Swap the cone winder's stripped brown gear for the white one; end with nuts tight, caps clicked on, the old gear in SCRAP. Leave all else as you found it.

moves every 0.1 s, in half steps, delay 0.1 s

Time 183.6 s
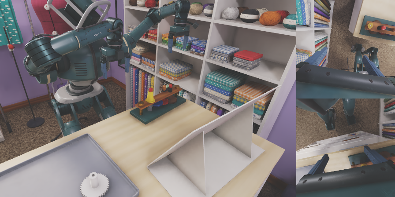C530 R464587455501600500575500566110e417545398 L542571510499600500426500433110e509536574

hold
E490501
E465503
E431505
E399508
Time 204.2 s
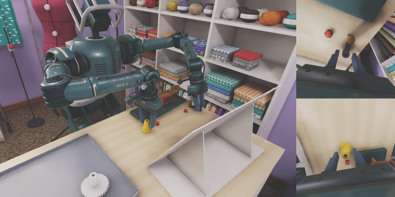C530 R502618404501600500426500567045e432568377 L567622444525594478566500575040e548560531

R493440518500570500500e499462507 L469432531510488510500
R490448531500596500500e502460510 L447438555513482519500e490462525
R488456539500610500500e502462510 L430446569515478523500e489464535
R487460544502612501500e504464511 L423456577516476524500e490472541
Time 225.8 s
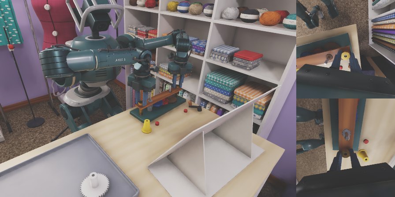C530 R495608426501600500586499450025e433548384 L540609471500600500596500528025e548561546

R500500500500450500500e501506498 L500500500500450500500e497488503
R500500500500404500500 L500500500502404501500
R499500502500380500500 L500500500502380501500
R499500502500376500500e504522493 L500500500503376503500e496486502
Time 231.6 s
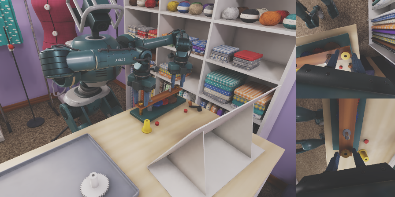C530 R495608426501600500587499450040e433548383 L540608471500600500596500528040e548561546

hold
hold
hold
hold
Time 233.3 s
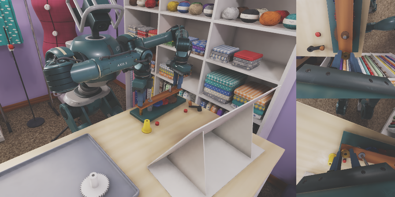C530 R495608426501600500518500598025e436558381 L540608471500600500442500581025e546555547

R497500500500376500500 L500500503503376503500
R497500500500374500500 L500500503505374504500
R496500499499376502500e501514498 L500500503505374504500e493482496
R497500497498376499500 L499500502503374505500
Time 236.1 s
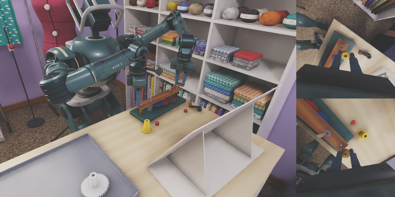C530 R490605420501600500521500402025e433566378 L544604464499600500588501452025e538537541

R466588459502516501500 L544532409500502497500e502520403
R479582478502512501500 L544538409e502532403
R492568491500508500500 L544544409498502499500e499544403
R498546499 L542554415498502499500e494552407
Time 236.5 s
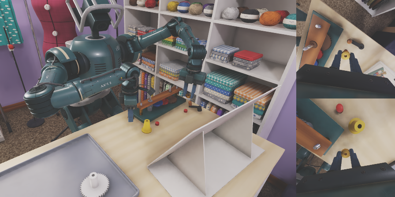C530 R484621413501600501512501401025e422575373 L552611445499600501587501451025e539541521

R500528500 L538558423
R500510500 L526558444
L517554467498502499500
L509540486
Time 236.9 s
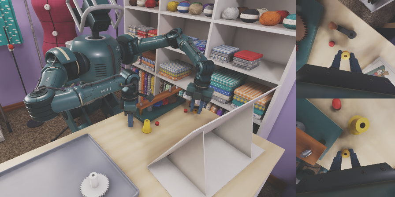C530 R484626413501600500511500401025e421578372 L558622432499600501587501451025e537553504

L504526495
hold
hold
hold
R500504500500500500517
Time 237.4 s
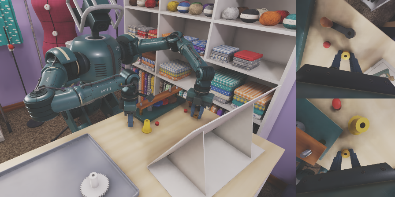C530 R484626413501600500511500401025e421578372 L559627430499600500587501450025e538557502

hold
hold
hold
hold
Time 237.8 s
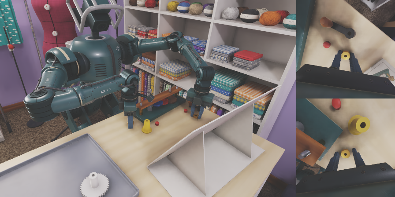C530 R484627413501600500511500401042e421578372 L559627430499600500587501450025e538557502

hold
R500490500
R500476500
R501454498500516500518
R503428500500542500500e503458503
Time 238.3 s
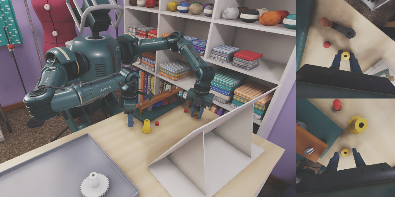C530 R484623413501600500510500400042e421577372 L559627430499600500587501450025e538557502

R503408503500564500500e509444508
R505396504500578503500e512440510
R508394506500584503500e518440515
R513394513500586500500e515420523
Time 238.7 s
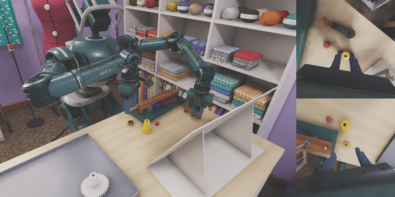C530 R485604413501600500463501407060e422567374 L559627430499600500587501450025e538557502

R519398521500586500500e519412531
R530404530500586500500e528416539
R542428543502584501500e537418549
R555460556500580500500e546432554
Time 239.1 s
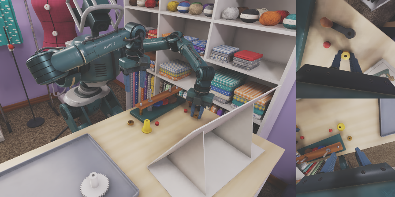C530 R490583419501600500416501446060e427551380 L559627430499600500587501450025e538557502

R561498564500580500500e557456553
R563532565500582500500e563480547
R560558563500584500500e561494543
R557570560501586498500e560510537
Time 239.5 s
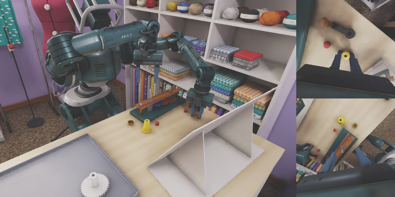C530 R502584432501600500400501502060e438540391 L559627431499600500587501450025e538557502

R551578555501586498500
R546580548501582498500
R538570539500570500500
R527550527500550500500
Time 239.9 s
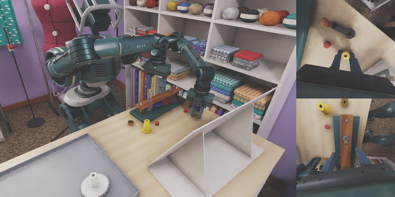C530 R512600443501600500418501558060e450543398 L559627431499600500587501450025e538557502

R514528514501528498500
R505512507501512498500
R500502500
hold
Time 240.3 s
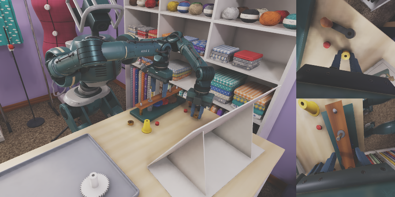C530 R515605446501600500431501572060e454545402 L559627431499600500587501450025e538557502

hold
hold
R502508501 L500504500500500500517
R502516501
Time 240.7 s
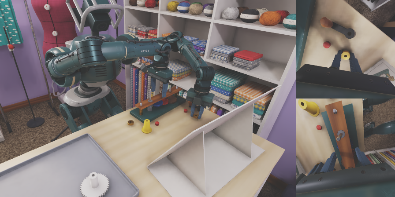C530 R515605446501600500430501572060e454545401 L559627431499600500587501450026e538557502

R502526501
R503528500e504506501 L500498500
R502522501
R500510500
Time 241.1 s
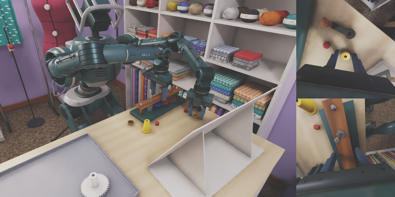C530 R516610446501600500430500572060e455547401 L559627431499600500587501450042e538557502

R500504500
hold
R500500500500500500460
R500500500500498500460
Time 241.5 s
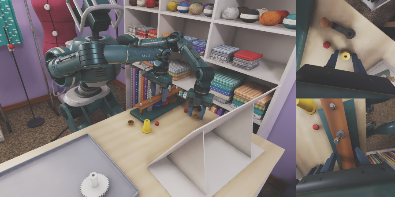C530 R516611446501600500430501572060e456547401 L559627431499600500587501450042e538557502

R500500500500500500460
R500500500500500500460
R500500500500500500460
R500500500500500500490
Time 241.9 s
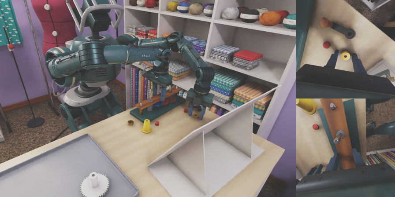C530 R515611446501600500430501571041e456547401 L559627431499600500587501450042e538557502

R500498500500500500490
R500484500500500500490
R500466500
R500444500
R500430500
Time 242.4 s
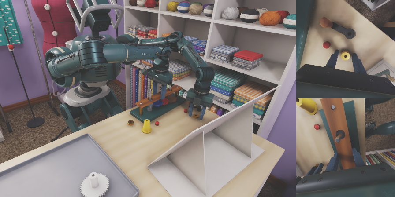C530 R516608446501600500430500572041e455546402 L559627431499600500587501450042e538557502

R500424500e489466514
R497428497
R484444482
R467462462 L500498500
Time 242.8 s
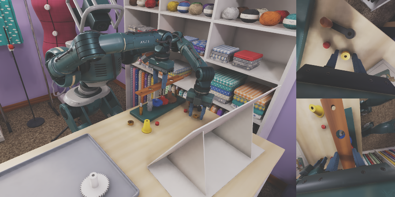C530 R515593446501600500430501572041e453540404 L559627431499600500587501450042e538557502

R443480440e440490450 L498486499
R429490426e423496439 L497472500500500500493
R423500418e414506434 L487456503500504500500
R421508416e413514439 L472450508500508500500
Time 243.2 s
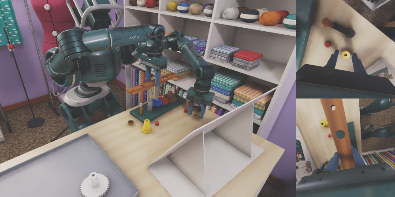C530 R505588435501600500430501572041e441538394 L559624431499600500587501450039e538555502

R421512416e411520444 L445452517500512500500
R421514419e407524452 L420460525500514500500
R424516419e408528457 L406466529500516500500e491450536
R424518419e407532465 L402472528500516500500e487454531
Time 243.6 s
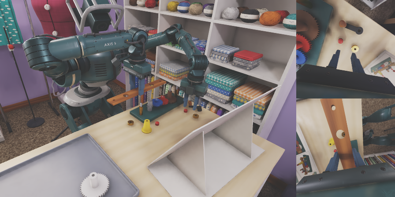C530 R488590417501600500430501571041e422542382 L548615434500600500582500443035e537547508

R424520419e406538469 L400478529502516501500e488460527
R424522419e405540476 L399484528500516503500e488466521
R425524422 L403486529500516503500
R425524422 L410488527502514501500
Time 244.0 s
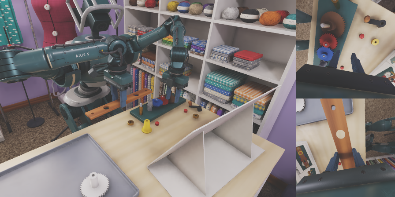C530 R473594400501600500430501572041e402550376 L528610440500600500575500434035e534538514

R426526420 L434490520502510501500
R426526420 L456496513500508500500
R426528420 L479498506
R426530420
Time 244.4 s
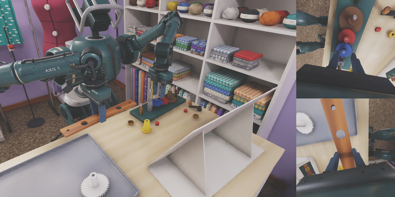C530 R457600384501600500430501571041e384560374 L514608444500600500570500428035e532534516

R426534420
R427536422
R429538423
R430540424
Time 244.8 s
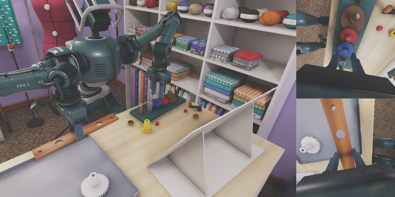C530 R441607367501600500430500572041e369570378 L513608444500600500569500428035e532534516

R431548427
R435554431
R450558448
R468556466
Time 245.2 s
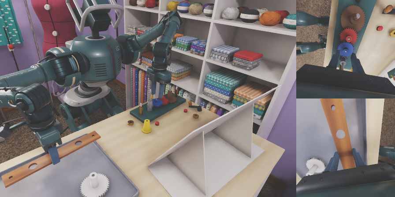C530 R427617352501600500430500572041e360577382 L513608444500600500569500428035e532534516

R487542484
R497526495
R500512500
hold
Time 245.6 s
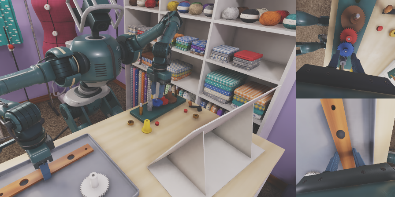C530 R422626347500600500430500572041e357578384 L513608444500600500569500428035e532534516

hold
R502504501501500498519 L500510500
L500520500502500501500
L500530500
R499502502 L500534500
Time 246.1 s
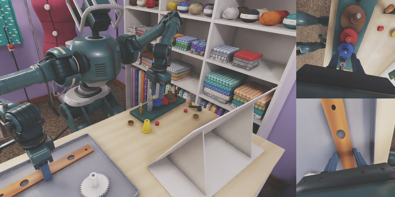C530 R423626347501600500430501572052e357578384 L513610444499600500569501428035e532535515

R499488502 L500526500
R502474501500500500478 L501514498500500500465
R513462513498494499500
R525456526498486499500
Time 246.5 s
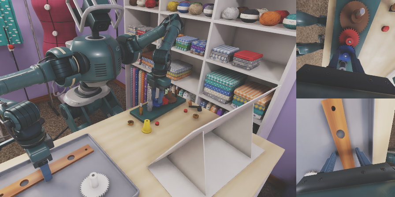C530 R422624347501600500430500572060e358578384 L513615444499600501569501428030e533537514

R546456548500476500500
R563456565500470500500 L500500500
R571460574500468500500
R574462577500466500500 L500498500
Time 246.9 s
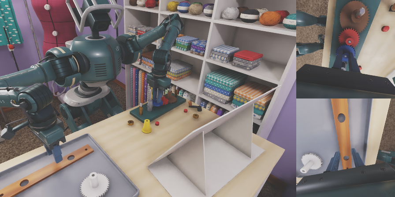C530 R431615356501600500420501560038e362576381 L513615444499600501569501428019e533537514

R574466577502466501500 L500484500
R574468580500466500500e563460477 L500464500
R574470580500466500500 L500442500
R574470580500466500500 L500430500
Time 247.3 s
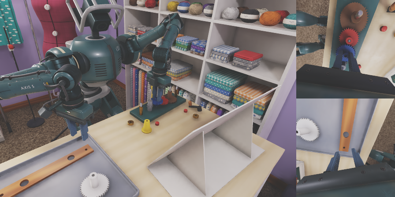C530 R447607373501600500408501539038e374569376 L513612444499600501569501428019e533536515

R575474578501468498500 L500428500e483472514
R575474578501468498500 L503436500500502500500
R576474581500466500500 L515458497500512500500
R576476581500466500500e596460504 L535482492500526500500
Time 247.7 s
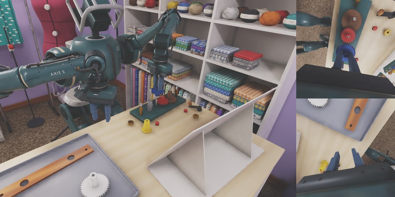C530 R462601389501600499401501516038e391561373 L513597444499600500569501428019e530531517

R577478579501466498500e596460512 L567504485498550499500
R575478578501466498500e594464518 L592514477498568499500
R577480582500466500500e602470525 L606524476498580499500
R579482581500466500500e601474532 L611528475498584499500
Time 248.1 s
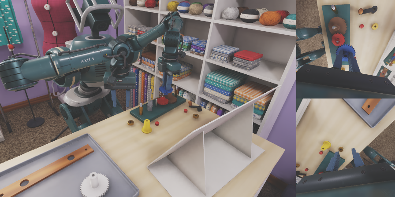C530 R478596406501600500400501491038e411553375 L525596441499600501542501409019e534536517

R577484582501466498500e599480538 L611530475497584497500
R577486582501466498500e595484545 L610532474498584496500
R577490579500468500500e594486552 L607536474498584496500
R577492579500468500500e589490558 L607538474498584496500
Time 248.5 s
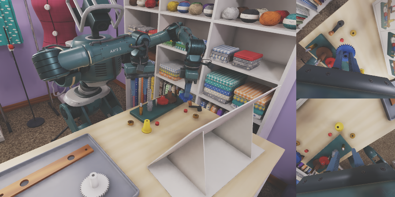C530 R495592423501600500406501466038e432548383 L548602436499600501484501401019e539548511

R574496577501468498500e582496560 L599542475497580497500
R569500573501470498500e575504560 L589544477498576496500
R568510572500470497500e573508563 L571548483498564496500
R568522572498470499500e567512566 L549550488500550497500
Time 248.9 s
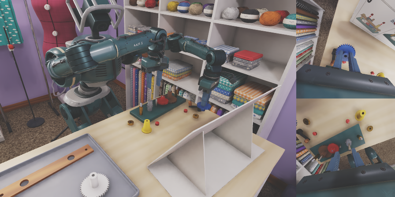C530 R510591440500600500416500446038e450547396 L568611431499600501433500426019e538559500

R552532556500474500500e552520551 L525542492500530497500
R530534530501482498500e528518526 L509530495
R511526509501490498500 L500516497
hold
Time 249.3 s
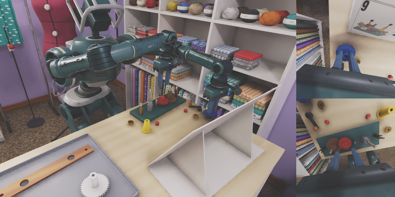C530 R521597451500600500427500431038e461550406 L575620430500600501417500444019e536566494

hold
R501500498
L498508499499500502516
R500508500
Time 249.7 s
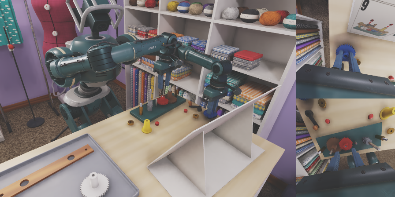C530 R521599451501600500429500430038e462551406 L575620430500600501417501444019e536566494

R500522500498502499500
R499540502
R499556502
R500562500 L501492498
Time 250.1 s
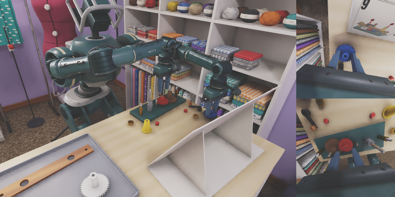C530 R521604452501600499428500431038e462553406 L575620430500600500417500444035e536567495

R498558499 L501478498
R500544497 L501462506
R500524500501500498462e501504498 L501452514
R502510501e500498500 L505456541
